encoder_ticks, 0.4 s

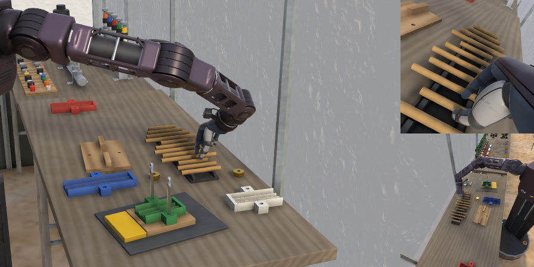R joints 38 81 -71 59 -32 64 101, 349 -472 43, -20 28 -94, 81 59 0, 9, tips 12 24 105, 13 54 105, 5 36 62, -8 34 56, -18 33 50. Torso joints 707. Base. Camera -1135 -868 676, 90 24 -35, 26 -96 2
2476,2965,1235,2724,1689,2777,3192,9,12,24,105,13,54,105,5,36,62,-8,34,56,-18,33,50,707,0,0,2048

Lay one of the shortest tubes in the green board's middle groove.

2463,2938,1233,2690,1698,2776,3169,9,13,24,105,12,55,105,5,36,62,-8,34,56,-18,33,50,707,0,0,2048
